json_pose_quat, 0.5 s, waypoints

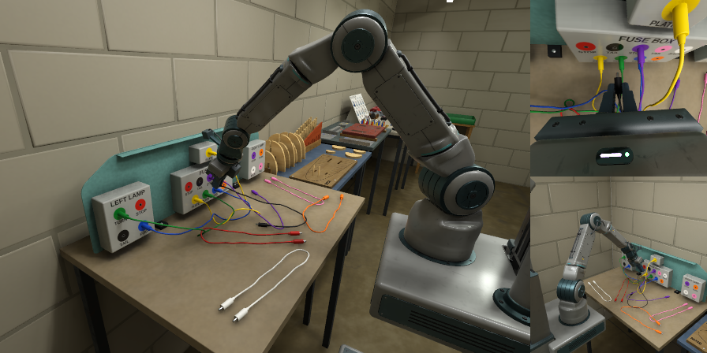R 677 52 132, 48 -24 -85, -5 -97 25, 11. Base. Camera 173 723 492, 42 -83 -37, -88 -46 4
{"arm": {"position": [0.677, 0.052, 0.132], "rotation": [0.128, 0.961, 0.008, 0.246], "gripper": 0.011}, "base": [0.000, 0.000, 0.000]}

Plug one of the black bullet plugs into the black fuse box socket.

{"arm": {"position": [0.699, 0.050, 0.125], "rotation": [0.130, 0.959, 0.003, 0.250], "gripper": 0.000}}
